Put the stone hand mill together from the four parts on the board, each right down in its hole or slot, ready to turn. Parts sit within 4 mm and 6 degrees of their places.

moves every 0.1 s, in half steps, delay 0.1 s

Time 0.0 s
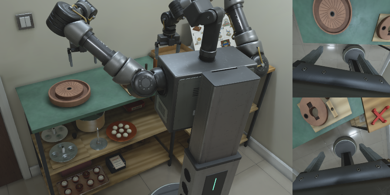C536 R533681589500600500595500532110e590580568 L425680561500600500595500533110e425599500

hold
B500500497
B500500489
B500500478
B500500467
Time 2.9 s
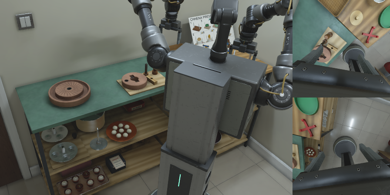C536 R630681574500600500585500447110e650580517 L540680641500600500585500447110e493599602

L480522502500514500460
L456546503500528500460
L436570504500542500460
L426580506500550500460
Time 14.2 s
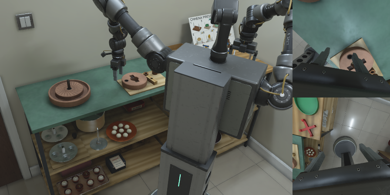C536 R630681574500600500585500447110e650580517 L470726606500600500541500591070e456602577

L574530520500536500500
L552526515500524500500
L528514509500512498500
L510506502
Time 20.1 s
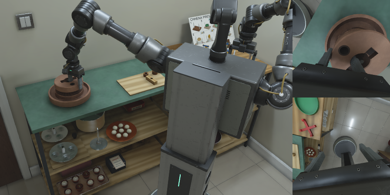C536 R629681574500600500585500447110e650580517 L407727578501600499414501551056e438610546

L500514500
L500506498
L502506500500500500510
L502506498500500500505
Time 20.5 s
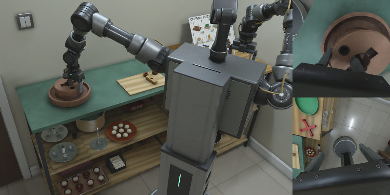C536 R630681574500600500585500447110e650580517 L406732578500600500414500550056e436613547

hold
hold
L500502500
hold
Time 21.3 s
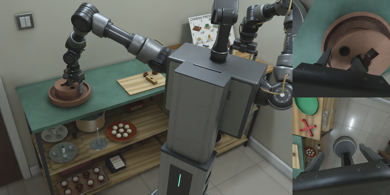C536 R630681574500600500585500447110e650580517 L406733578500600500414500550061e436614547

L500436500
L502402498
L508392500500504500500e535432473
L532404513500516500500
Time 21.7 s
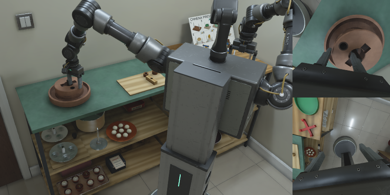C536 R630681574500600500585500447110e650580517 L406722578500600500414500550061e439606545

L559428527500532498481
L585468538500544498500
L599498544500550500500
L607518547500554500500
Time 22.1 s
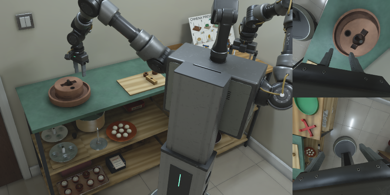C536 R630681574500600500585500447110e650580517 L417707583500600500425500566043e447594544

L607524547500554500500
L605528545500554498500
L605528545500554498500
L605526547500554500500
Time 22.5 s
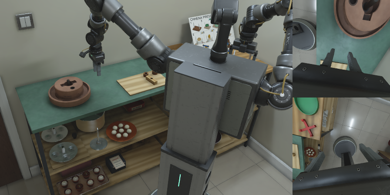C536 R630681574500600500585500447110e650580517 L439712592500600500456500590042e451593553

L605526547500554500500
L605524545500552498500
L605524545500552498500
L605526545500554500500
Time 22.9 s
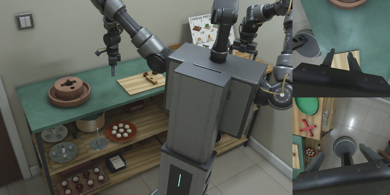C536 R630681574500600500585500447110e650580517 L463718603500600500497500600042e455597569

L605526545500554500500
L605526547500552498500
L605526547500552498500
L605524547502554500500e558530581
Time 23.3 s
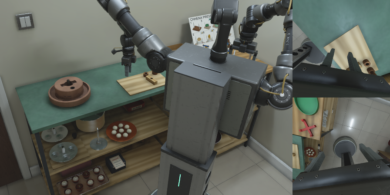C536 R630681574500600500585500447110e650580517 L482723611500600499531501595042e459603581

L605524547502554500500e574520580
L603524547500552498500e586518576
L601526543500550498500
L583528534502540498500
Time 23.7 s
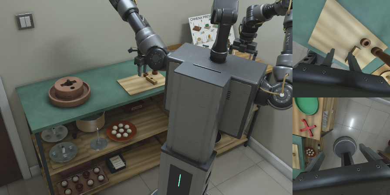C536 R630681574500600500585500447110e650580517 L503728621499600499565501576042e474608598

L561526526502528498500
L532514515500514498500
hold
hold
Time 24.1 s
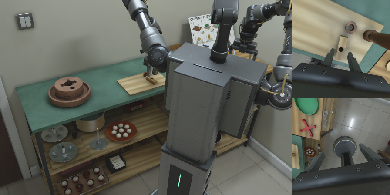C536 R630681574500600500585500447110e650580517 L516733626500600499579501561042e487612607

hold
hold
L500500500
L498508500
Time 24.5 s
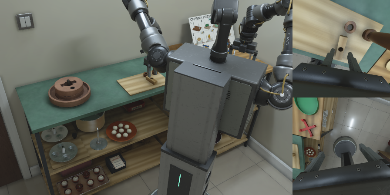C536 R630681574500600500585500447110e650580517 L516733626500600500580500561042e487612607

L496524498
L496532498
L496532498
L498522500
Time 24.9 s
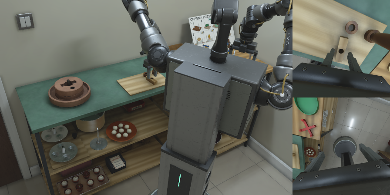C536 R630681574500600500585500447110e650580517 L516737626500600500580500561042e487615609

L500510500
hold
hold
L500500498500500500471
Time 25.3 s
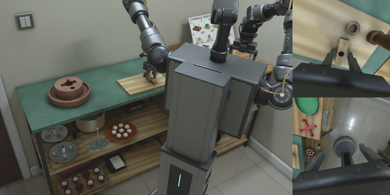C536 R630681574500600500585500447110e650580517 L516740626500600500579500561042e487617610

hold
hold
hold
hold
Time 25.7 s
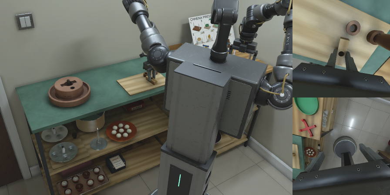C536 R630681574500600500585500447110e650580517 L516740626500600500579500561026e487617610

hold
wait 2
L500476500
L500452500
L502428500
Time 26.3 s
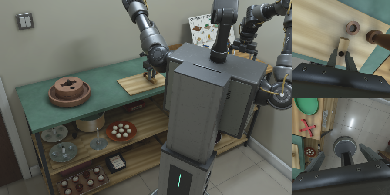C536 R630681574500600500585500447110e650580517 L516736626500600500579500561025e486613608

L500416500
L500412500
L500416500
L500430500
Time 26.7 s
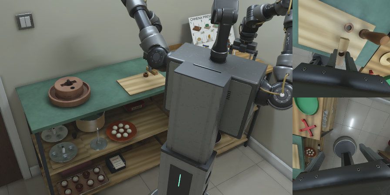C536 R630681574500600500585500447110e650580517 L516720626501600500579500561025e484604601

L496450498500498502500
L474474489500490502500
L448490483500482500500
L423500474500472498500
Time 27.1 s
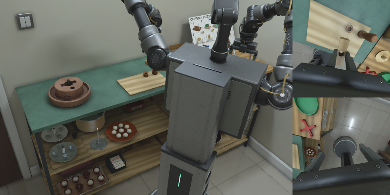C536 R630681574500600500585500447110e650580517 L512711625500600500577500564025e481597595

L405502468500466500500
L395502463500462500500
L395500463500462502500e434502436
L395498461500462502500e446496435
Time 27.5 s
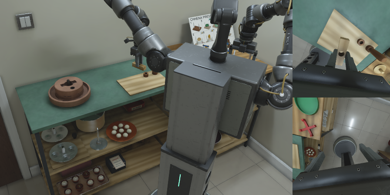C536 R630681574500600500585500447110e650580517 L493712619501600500559499581025e465599584

L393498463500462502500e454492433
L393498463500460502500
L393500463500460502500
L393498463500462500500
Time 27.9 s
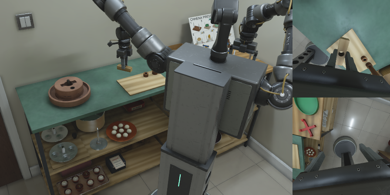C536 R630681574500600500585500447110e650580517 L471711611500600500534500594025e455598570

L395498463500462500500
L393498463498462502500
L393500463498462502500
L393500463500462502500
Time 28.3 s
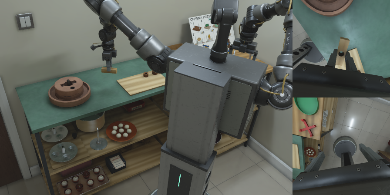C536 R630681574500600500585500447110e650580517 L449711603500600500507500600025e449598558

L395500463500460500500
L395498463500462500500
L395498463500462502500
L395498463500462502500
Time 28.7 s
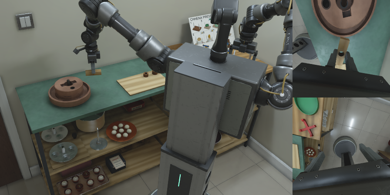C536 R630681574500600500585500447110e650580517 L427711596501600500480500598025e445599551

L395500463500462502500
L397500465500462500500
L405500468500466500500
L421498472500472502500
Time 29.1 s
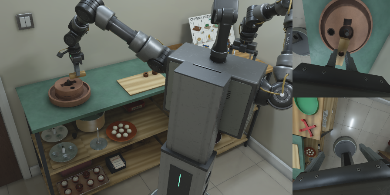C536 R630681574500600500585500447110e650580517 L403711587501600500451500587025e440605547

L442500481500478502500
L470504489
L490510496
hold
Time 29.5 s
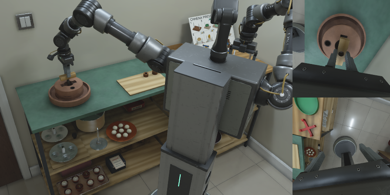C536 R630681574500600500585500447110e650580517 L395712585500600500443500582025e439608547

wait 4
L502498500
hold
hold
hold
L500502500
L500506500
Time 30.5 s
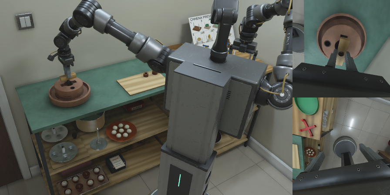C536 R630681574500600500585500447110e650580517 L395713585500600500443500582025e438608547

L500510500
L500510498
L500510498
L500510498
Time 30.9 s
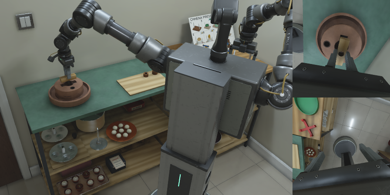C536 R630681574500600500585500447110e650580517 L395715585500600500443500582025e438609548

L500510500
L500512500
L502512500
L502512500
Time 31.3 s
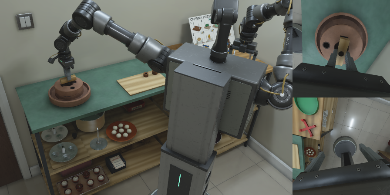C536 R630681574500600500585500447110e650580517 L395717585500600500443500582025e437611548

L502510500
L500506500
L500502500
hold
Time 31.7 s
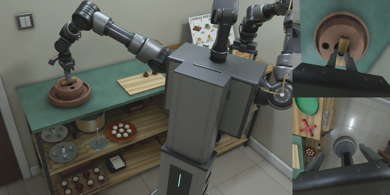C536 R630681574500600500585500447110e650580517 L395719585500600500443500582025e437612548

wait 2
L500500500
L498504500
L498508500
L500510498
